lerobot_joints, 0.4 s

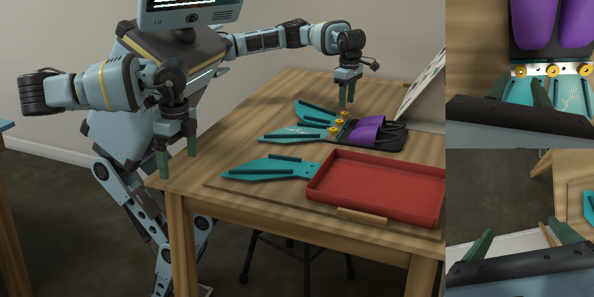R joints 33 108 13 113 112 -96 26, 385 -458 169, 0 0 -100, 0 100 0, 110. L joints 129 43 -90 83 -85 96 -154, 587 282 94, 1 -1 -100, -24 -97 0, 46. Torso joints 354. Base. Camera 963 -1298 703, -43 79 -44, 88 47 -3
{"right_j1.pos": 32.6, "right_j2.pos": 107.5, "right_j3.pos": 13.1, "right_j4.pos": 113.2, "right_j5.pos": 112.1, "right_j6.pos": -96.2, "right_j7.pos": 26.1, "right_grip.pos": 100, "left_j1.pos": 129.1, "left_j2.pos": 43.2, "left_j3.pos": -89.6, "left_j4.pos": 83.1, "left_j5.pos": -84.7, "left_j6.pos": 96.1, "left_j7.pos": -153.8, "left_grip.pos": 42, "t1.pos": 353.7, "forward.pos": 0.0, "left.pos": 0.0, "turn_left.pos": 0.0}

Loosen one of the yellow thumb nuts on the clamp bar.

{"right_j1.pos": 32.7, "right_j2.pos": 107.5, "right_j3.pos": 13.1, "right_j4.pos": 113.2, "right_j5.pos": 112.1, "right_j6.pos": -96.3, "right_j7.pos": 26.1, "right_grip.pos": 100, "left_j1.pos": 125.2, "left_j2.pos": 43.5, "left_j3.pos": -90.5, "left_j4.pos": 84.4, "left_j5.pos": -87.1, "left_j6.pos": 92.3, "left_j7.pos": -154.0, "left_grip.pos": 42, "t1.pos": 353.6, "forward.pos": 0.0, "left.pos": -0.2, "turn_left.pos": 0.0}
